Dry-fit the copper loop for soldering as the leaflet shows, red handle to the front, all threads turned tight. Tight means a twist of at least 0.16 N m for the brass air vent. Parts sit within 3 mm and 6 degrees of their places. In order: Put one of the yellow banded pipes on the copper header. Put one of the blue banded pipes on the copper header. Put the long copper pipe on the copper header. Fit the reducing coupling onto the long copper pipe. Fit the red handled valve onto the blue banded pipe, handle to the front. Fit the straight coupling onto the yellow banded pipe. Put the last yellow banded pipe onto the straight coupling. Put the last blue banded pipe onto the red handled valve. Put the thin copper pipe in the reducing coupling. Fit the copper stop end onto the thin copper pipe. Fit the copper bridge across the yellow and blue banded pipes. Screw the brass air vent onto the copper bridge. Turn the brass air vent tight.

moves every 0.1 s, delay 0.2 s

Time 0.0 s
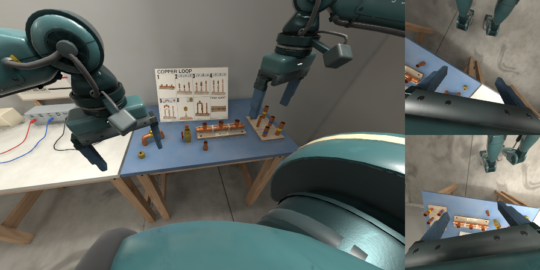C543 R545551328500600501414500449110e611508294 L461564301500600499414500449110e398522262 E469543

hold
B501499499
B504495496
B508489492
B513484487
B517479483
B521475480
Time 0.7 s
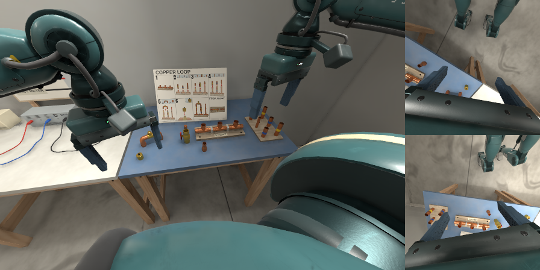C543 R545551328500600501414500449110e612508294 L461564301501600500414500449110e399522264 E469543

B523470477
B526467474
B527465472
B529463470
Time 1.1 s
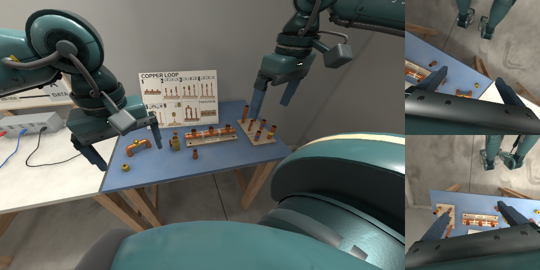C543 R545551328500600501414500449110e611508294 L461565301501600499414500449110e398522262 E469543

B530462470
B531461469
B531461469
B530462470
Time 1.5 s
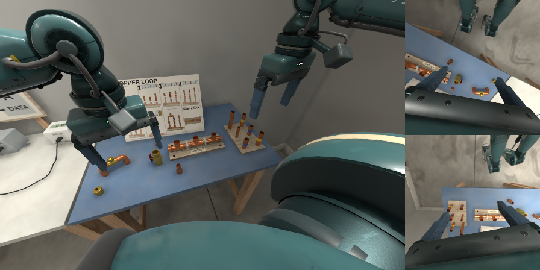C543 R545551328500600501414500449110e612508295 L461564301500600499414500449110e399522266 E469543

B528464471
B526466473
B523470476
B520474480
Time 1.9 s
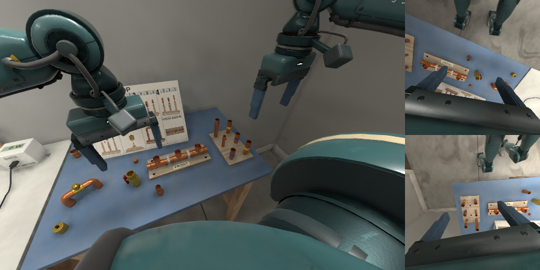C543 R545551327500600501414500449110e612508294 L461565301500600499414500449110e399522265 E469543

B517479483
B514483487
B509488490
B505494495
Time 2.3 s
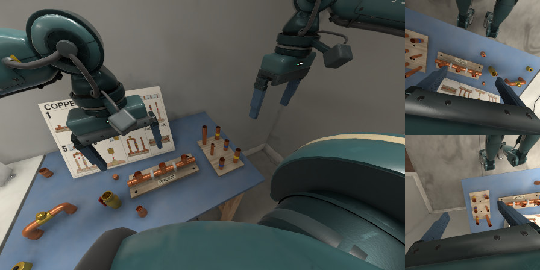C543 R545551328500600501414500449110e611508294 L461564301500600499414500449110e398522263 E469543

hold
hold
hold
hold
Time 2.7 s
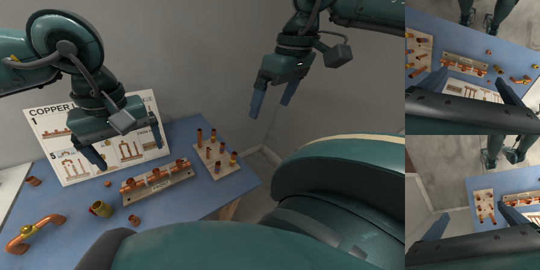C543 R545551328500600501414500449110e611508294 L461564301500600499414500449110e398522262 E469543

hold
hold
E502500
E519502
E548506
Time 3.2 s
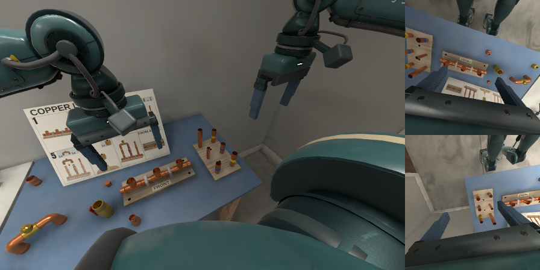C543 R545551328500600501414500449110e611508294 L461565301501600499414500449110e398522262 E469543

E579510
E595512
E588511
E561508
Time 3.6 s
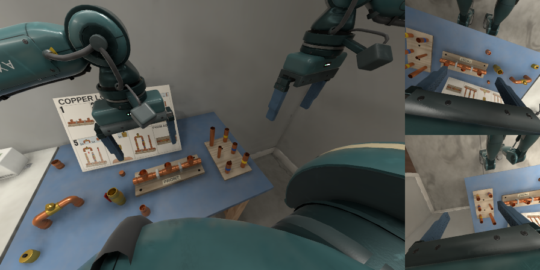C544 R564550317500600501405500467110e621508270 L476564308500600499405500467110e407522282 E481544

hold
hold
hold
hold
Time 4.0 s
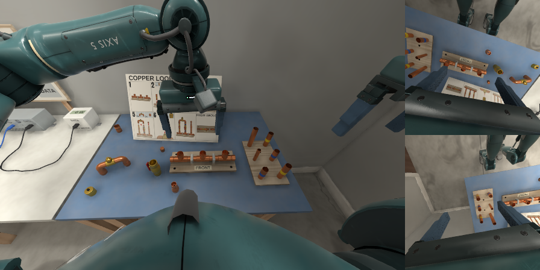C546 R584550298500600501400500493110e627507238 L497563312500600499400500493110e423521305 E496546

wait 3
R501500501
R502501502500501501500
R504503504501502503500
R507505507502504505500
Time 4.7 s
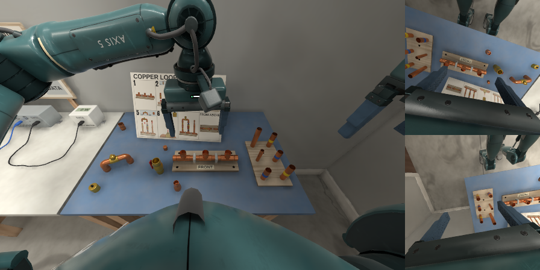C546 R585550297500600501400500494110e628507237 L497563312500600499400500493110e424521305 E496546

R510506510502505506500e506516499
R512509512501505507500
R512512515501506508500
R512515517502506508500e508527505
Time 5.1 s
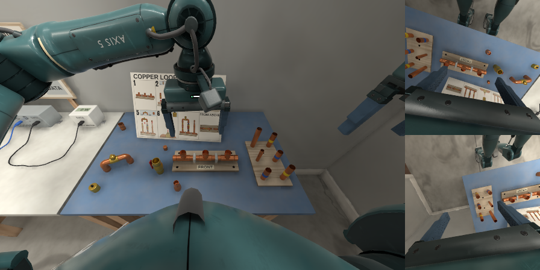C546 R588552301493600503400493499110e630514237 L497563312500600499400500494110e423521305 E496546

R511519519502506508500e508532508
R509522522501505509500e507533511
R506526524499504509500e505532516
R502528526499503507500e503530522
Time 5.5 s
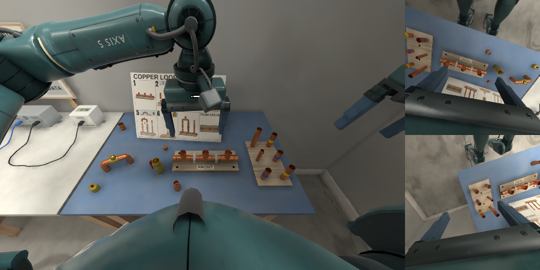C546 R592559308481598506402481507110e633527240 L497563312500600499400500493110e423521305 E496546

R498530528499501505500e500530526
R494530530498500504500e498528530
R490531530497499503500e495523532 Le500498499
R486529530498498500500e492517535
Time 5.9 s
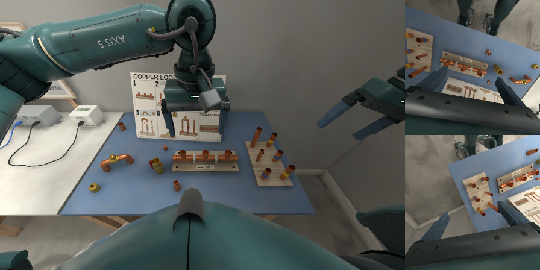C546 R592570319472596505405471509110e634539251 L497563312500600499400500493110e423521305 E496546

R484527532499497497500e490513537
R482525531498496496500e488508537
R484522527499495494500e487504534
R485518525500495492500e486498533
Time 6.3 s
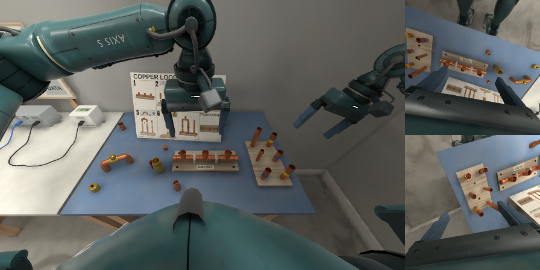C546 R586582332473596500404473507110e630545266 L497563312500600499400500493110e423521305 E496546

R487513524500495491500e486496529
R490510522501496491500e486493527
R493508520501496491500e487491523
R495505517501497491500e489491518
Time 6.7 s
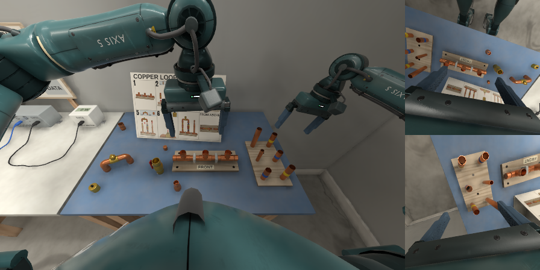C546 R580588343484599498401484500110e624544279 L497563312500600499400500493110e423521305 E496546

R496502514501497492500e490491515
R498501511501498494500e493493510
R499500508501499496500e495495507
R500500504501499497500
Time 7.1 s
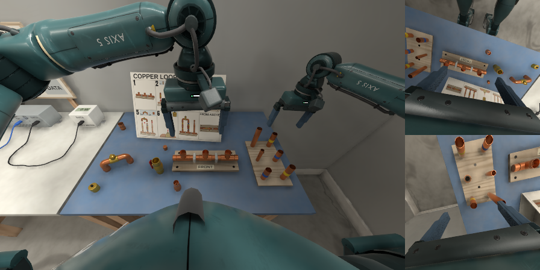C546 R578590350497600499400497495110e619540286 L497563312500600499400500494110e423521305 E496546

hold
R500500500
hold
hold
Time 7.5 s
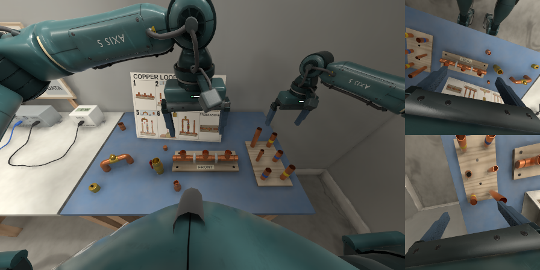C546 R578590351500600500400500494110e618540287 L497563312500600499400500494110e423521305 E496546

R500508500500500500460 L491500499500500500460
R500515500500500500460 L480500497500500500460
R500519500500500500460 L467501495500500500460
R500518500500500500460 L458501494500500500460
R500513500500500500460 L451502493500500500460
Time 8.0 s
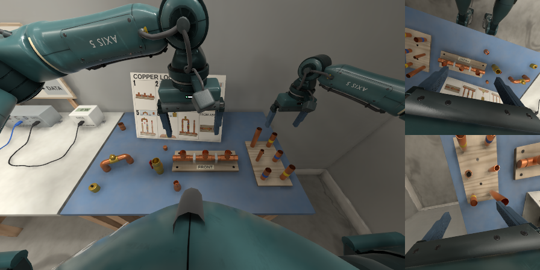C546 R578594351500600500400500493096e618541287 L492563311500600499400500494097e416522303 E496546

R500507500500500500466 L448501493
R500503500 L447501493e453500468
L448501492e455497463
R500500500 L448501492e458502461
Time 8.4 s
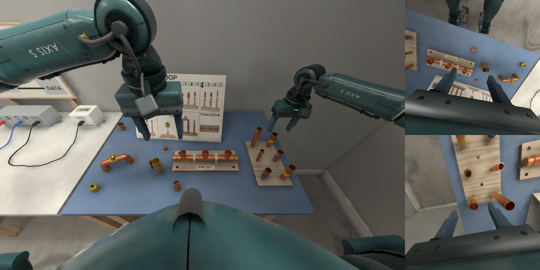C546 R578599351500600500400500493060e618543287 L471564308501600500400501494061e396524293 E496546

L448501492e461509460
L447501493e465512458
L447502493e469513456
L447502493500500501500e473511454
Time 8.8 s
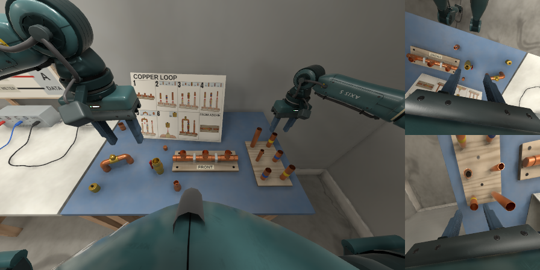C546 R578599351500600500400500493048e618543287 L450564305501600500400501494052e379527276 E496546

L449502492
L451505493
L455509494
L468514496
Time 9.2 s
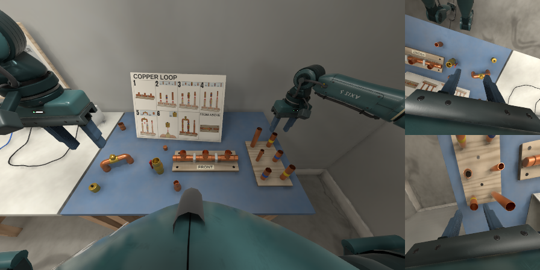C546 R578599351500600500400500493048e618543287 L428565302500600500400500494052e369532256 E496546

L482516498
L493510499
hold
L500500500
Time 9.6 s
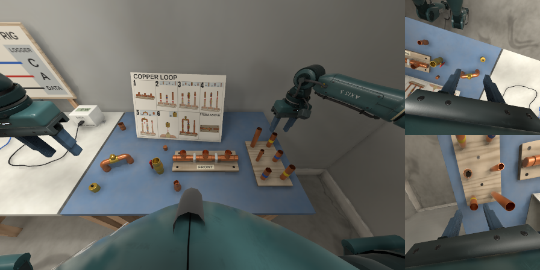C546 R578599351500600500400500493048e618543287 L416571301500600500400500494052e367535247 E496546

hold
R500501500500500500494
R498507500
R497514501500501500493
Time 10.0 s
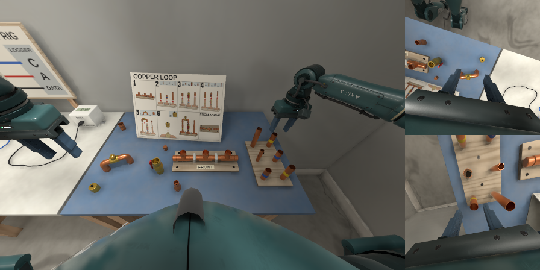C546 R578599351500600500400500493047e618543287 L416571301500600500400500494052e367535247 E496546

R497521501
R499524500500500500492
R500521500
R501515500
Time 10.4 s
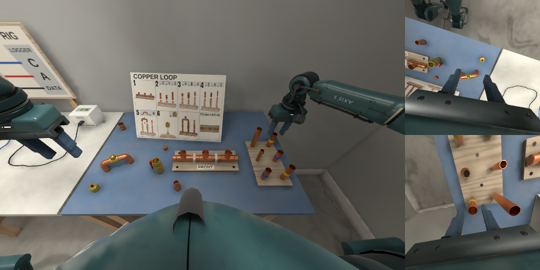C546 R577606352500600500400500494032e618545287 L416571301500600500400500494052e367535247 E496546

R500507500
R500503500
hold
R500500500500500500468
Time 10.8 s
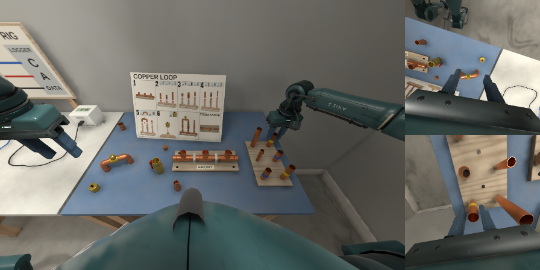C546 R577610352500600500400500494032e617547287 L416571301500600500400500494052e366535247 E496546

hold
hold
hold
hold
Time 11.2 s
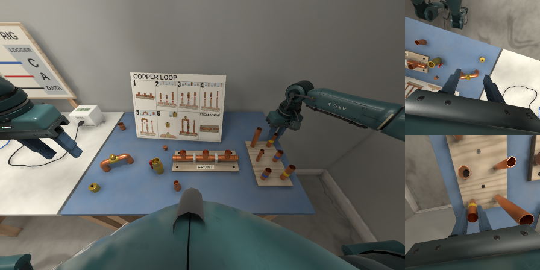C546 R577611352500600500400500494021e617547288 L416571301500600500400500494052e367535247 E496546

hold
R500491500
R500482500
R499470500
R497462500
R491453499
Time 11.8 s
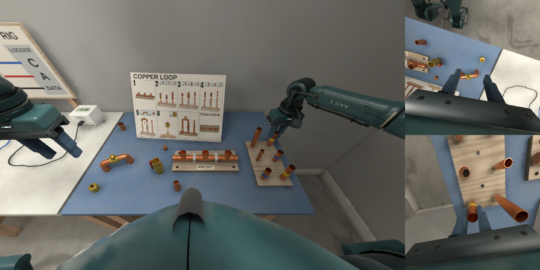C546 R577606352500600500400500494021e618545287 L416571301500600500400500494052e366535247 E496546

R483450497e496482507
R472453495e491481510
R462461493
R453474491499499500500
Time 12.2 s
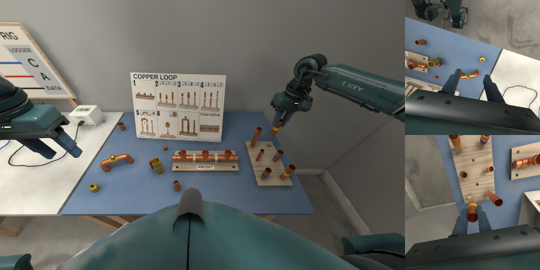C546 R572587351500600500400500494021e616538290 L416571301500600500400500494052e366536247 E496546

R448484491
R445494490
R444500490
R444503489
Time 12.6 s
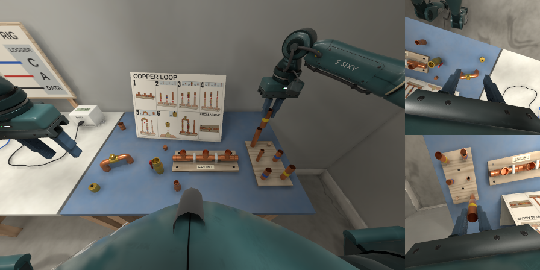C546 R553576347501600500400501494021e607534298 L416571301500600500400500494052e366535247 E496546

R444503490
R445503490
R444503490499500500500e460495520
R445503490e458495518
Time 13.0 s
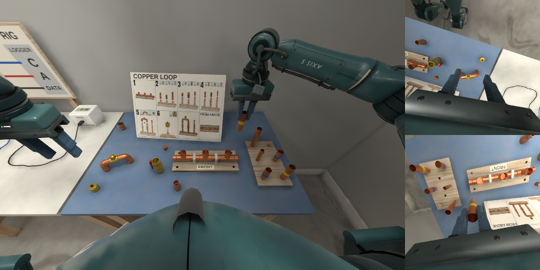C546 R529577343500600500400500494021e593534308 L416571301500600500400500494052e366535247 E496546

R444502489
R444503489
R445504490
R447508490
